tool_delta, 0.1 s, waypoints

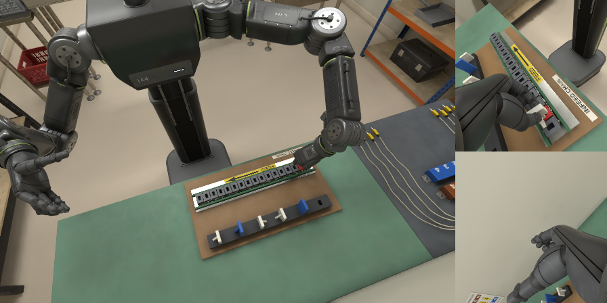R -328 354 156, 99 -8 -6, -3 32 -95, 81, tips 13 -10 103, 18 89 104, 3 90 105, -11 90 102, -24 88 86. L 221 654 353, 25 93 25, 92 -31 24, 5, tips 13 -30 104, 19 -48 106, 5 -48 105, -9 -36 47, -18 -35 43. Base. Camera 751, -5 86 51, 100 5 0

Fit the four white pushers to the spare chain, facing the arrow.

R500500500501500500500 L501498505512501496495t501488496i499507498m500505497r500500500l501501501 B500500500
